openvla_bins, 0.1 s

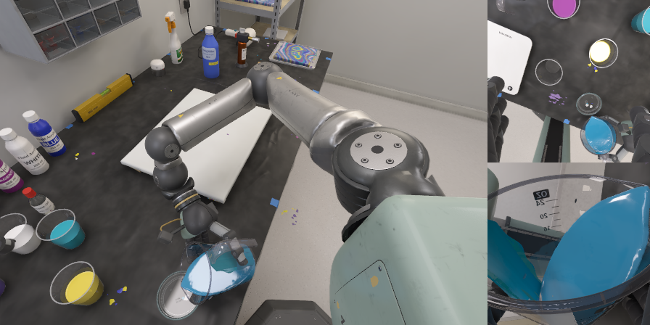R -42 221 521, 54 83 -13, -63 50 60, 90, tips 0 -55 145, 23 54 146, 0 52 146, -23 50 146. L -298 157 244, -5 65 76, 2 -76 65, 126, tips 0 76 145, 23 -74 147, 0 -74 147, -23 -74 147. Camera 627, 5 -65 -76

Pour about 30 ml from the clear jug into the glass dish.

128 128 128 129 131 126 152 128 128 128 128 128 128 128 128 128 128 128 128 128 128 128 128 128 128 255 128 128 128 128 128 128 128 128 128 128 128 128
